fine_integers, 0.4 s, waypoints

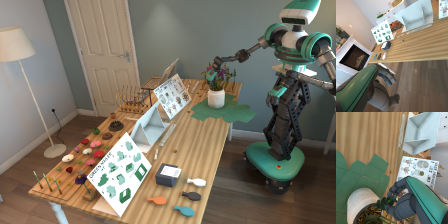R 542 -274 286, -40 -48 -78, 88 5 -47, 18, tips 15 30 124, 24 63 126, 6 64 125, -10 43 56, -22 42 51. L 419 319 325, 0 0 -100, -100 0 0, 28, tips 15 -25 124, 24 -68 126, 6 -69 125, -10 -40 66, -21 -39 60. Base. Camera 1466 1471 1152, -24 -83 -50, -94 32 -9
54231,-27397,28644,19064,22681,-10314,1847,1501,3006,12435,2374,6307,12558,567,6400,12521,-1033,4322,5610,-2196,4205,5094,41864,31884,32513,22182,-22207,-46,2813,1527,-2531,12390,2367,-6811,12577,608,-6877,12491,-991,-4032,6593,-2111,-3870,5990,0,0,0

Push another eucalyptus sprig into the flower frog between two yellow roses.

54083,-27628,28329,19064,22690,-10314,414,1651,4902,11838,2285,5298,12251,625,5635,12199,-1066,4273,5561,-2141,4168,5039,41875,31848,32552,22159,-22232,-55,2816,1542,-2538,12392,2369,-6805,12579,703,-6796,12486,-996,-4121,6596,-2083,-3865,5996,25,50,-1
